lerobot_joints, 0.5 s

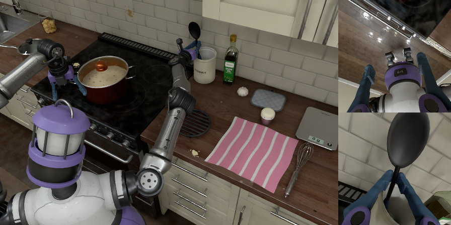R joints -66 145 29 44 -151 37 -78, 773 -639 200, 73 -68 0, -67 -72 20, 8. L joints 148 -6 -123 57 -24 99 -131, 445 -21 297, 0 0 -100, 0 -100 0, 100. Torso joints 146. Camera -495 -273 1056, 69 -10 -72, -22 -97 -7
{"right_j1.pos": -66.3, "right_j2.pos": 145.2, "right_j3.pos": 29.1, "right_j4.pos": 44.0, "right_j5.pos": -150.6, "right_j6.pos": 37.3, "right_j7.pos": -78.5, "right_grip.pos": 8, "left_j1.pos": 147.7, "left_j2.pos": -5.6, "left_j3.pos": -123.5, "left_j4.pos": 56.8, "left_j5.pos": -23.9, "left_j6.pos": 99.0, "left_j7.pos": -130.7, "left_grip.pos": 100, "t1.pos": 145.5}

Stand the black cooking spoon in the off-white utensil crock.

{"right_j1.pos": -66.3, "right_j2.pos": 145.2, "right_j3.pos": 29.1, "right_j4.pos": 43.9, "right_j5.pos": -150.4, "right_j6.pos": 37.3, "right_j7.pos": -78.6, "right_grip.pos": 46, "left_j1.pos": 147.7, "left_j2.pos": -5.6, "left_j3.pos": -123.5, "left_j4.pos": 56.7, "left_j5.pos": -23.9, "left_j6.pos": 99.0, "left_j7.pos": -130.7, "left_grip.pos": 100, "t1.pos": 145.5}
